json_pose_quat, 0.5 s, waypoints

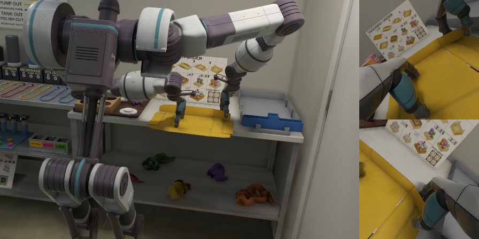R 628 -462 846, -26 -3 -96, 96 12 -26, 55, tips 21 20 153, 30 96 155, 6 96 155. L 534 -230 821, 2 0 -100, -100 4 -2, 101, tips 20 3 153, 30 -118 155, 6 -118 154. Base. Camera -1121 -403 1452, 93 10 -35, 13 -99 6
{"right": {"position": [0.628, -0.462, 0.846], "rotation": [0.089, -0.655, -0.744, 0.100], "gripper": 0.055, "thumb": [0.021, 0.020, 0.153], "index": [0.030, 0.096, 0.155], "middle": [0.006, 0.096, 0.155]}, "left": {"position": [0.534, -0.230, 0.821], "rotation": [0.007, -0.694, 0.720, -0.007], "gripper": 0.101, "thumb": [0.020, 0.003, 0.153], "index": [0.030, -0.118, 0.155], "middle": [0.006, -0.118, 0.154]}, "base": [0.000, 0.000, 0.000]}

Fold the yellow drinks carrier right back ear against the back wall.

{"right": {"position": [0.582, -0.402, 0.862], "rotation": [0.090, -0.655, -0.743, 0.102], "thumb": [0.022, 0.020, 0.153], "index": [0.029, 0.095, 0.154]}, "left": {"position": [0.534, -0.229, 0.808], "rotation": [0.005, -0.700, 0.715, -0.004], "gripper": 0.085, "thumb": [0.028, -0.003, 0.154], "middle": [0.004, -0.119, 0.155]}}
